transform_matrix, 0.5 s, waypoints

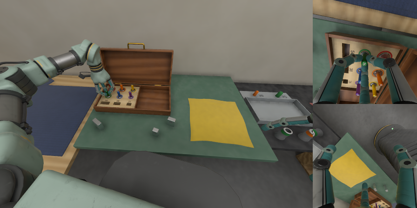R 336 -333 1058, 0 0 -100, -50 87 0, 142, tips 0 -82 147, 71 41 147, -71 41 147. L 531 431 912, 0 0 -100, 63 77 0, 10, tips 0 12 146, 12 -7 146, -11 -7 147. Base. Head 15 48. Camera 102 20 1387, 64 17 -75, 25 -97 0
right matrix: -0.867 -0.497 -0.001 0.336 -0.497 0.867 0.005 -0.333 -0.001 0.005 -1.000 1.058; gripper: 0.142; thumb: 0.000 -0.082 0.147; index: 0.071 0.041 0.147; middle: -0.071 0.041 0.147
left matrix: -0.774 0.633 0.001 0.531 0.633 0.774 -0.001 0.431 -0.001 0.000 -1.000 0.912; gripper: 0.010; thumb: 0.000 0.012 0.146; index: 0.012 -0.007 0.146; middle: -0.011 -0.007 0.147
base: 0.000 0.000 0.000
head: 0.255 0.839

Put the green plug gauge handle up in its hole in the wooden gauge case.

right matrix: -0.867 -0.497 -0.001 0.336 -0.497 0.867 0.006 -0.333 -0.002 0.006 -1.000 1.058
left matrix: -0.663 0.748 -0.001 0.506 0.748 0.663 -0.001 0.425 0.000 -0.002 -1.000 0.960; gripper: 0.045; thumb: 0.000 0.033 0.147; index: 0.030 -0.017 0.147; middle: -0.029 -0.017 0.147
head: 0.252 0.839
